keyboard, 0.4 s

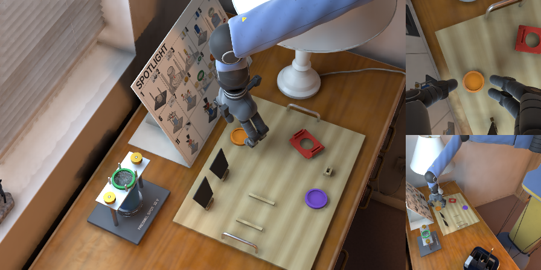R 83 1410 1036, 11 99 9, 67 -1 -75, 64, tips 0 -44 170, 15 42 171, -15 42 172. Base. Camera 2222, -1 81 58, 100 1 0

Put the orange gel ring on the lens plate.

> d1 f7 s1 x1
